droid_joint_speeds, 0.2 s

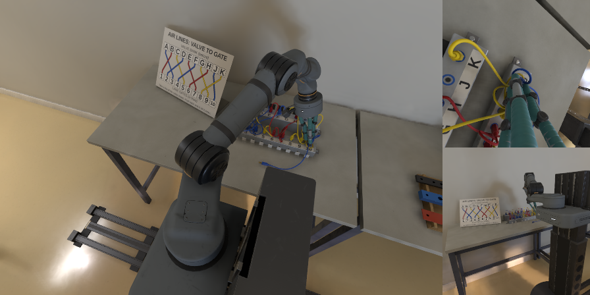R joints 76 39 64 60 -46 68 -10, -211 -549 71, -36 15 -92, -88 29 38, 18. Torso joints 834. Base. Camera -37 101 797, 19 -54 -82, -95 -32 0

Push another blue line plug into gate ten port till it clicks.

[0.01, -0.01, 0.06, -0.03, 0.00, -0.03, 0.03, 1.00, 0.000, 0.000, 0.000, 0.00]
